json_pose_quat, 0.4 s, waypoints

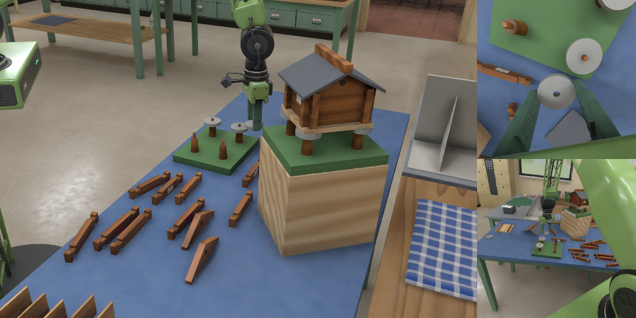R 788 -157 98, 0 0 -100, 0 100 0, 50. Base. Camera 475 -1345 676, 19 85 -49, 98 -21 2
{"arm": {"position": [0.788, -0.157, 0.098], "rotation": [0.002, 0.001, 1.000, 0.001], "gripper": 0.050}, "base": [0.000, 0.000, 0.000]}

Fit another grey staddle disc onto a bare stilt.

{"arm": {"position": [0.705, -0.190, 0.112], "rotation": [0.000, 0.001, 1.000, -0.001], "gripper": 0.041}}
